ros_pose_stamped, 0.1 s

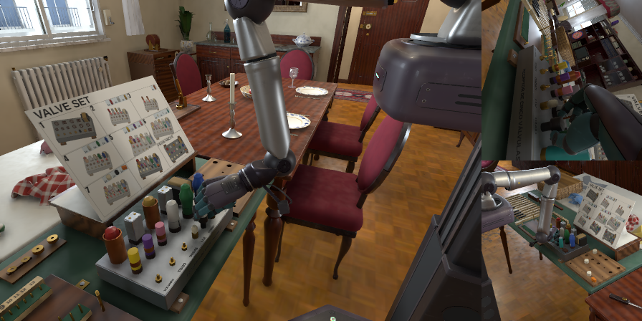R 471 89 99, 58 1 -81, 40 87 30, 13, tips 14 26 124, 15 65 126, 6 43 74, -10 40 66, -21 39 60. Base. Camera 183 541 558, 34 -81 -49, -92 -40 2
pose: {position: {x: 0.4708, y: 0.0894, z: 0.0993}, orientation: {x: 0.245, y: 0.920, z: 0.084, w: 0.293}}
gripper: {position: 0.0133}
thumb: {thumb_x: 0.0144, thumb_y: 0.0260, thumb_z: 0.1244}
index: {index_x: 0.0152, index_y: 0.0653, index_z: 0.1255}
middle: {middle_x: 0.0063, middle_y: 0.0433, middle_z: 0.0741}
ring: {ring_x: -0.0097, ring_y: 0.0405, ring_z: 0.0661}
little: {little_x: -0.0214, little_y: 0.0391, little_z: 0.0595}
base: {forward: 0.0000, left: 0.0000, turn_left: 0.000}

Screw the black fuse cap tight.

pose: {position: {x: 0.4706, y: 0.0903, z: 0.0986}, orientation: {x: 0.408, y: 0.860, z: 0.033, w: 0.304}}
gripper: {position: 0.0000}
thumb: {thumb_x: 0.0155, thumb_y: 0.0342, thumb_z: 0.1224}
index: {index_x: 0.0162, index_y: 0.0589, index_z: 0.1235}
middle: {middle_x: 0.0063, middle_y: 0.0433, middle_z: 0.0728}
ring: {ring_x: -0.0097, ring_y: 0.0405, ring_z: 0.0641}
little: {little_x: -0.0214, little_y: 0.0391, little_z: 0.0589}
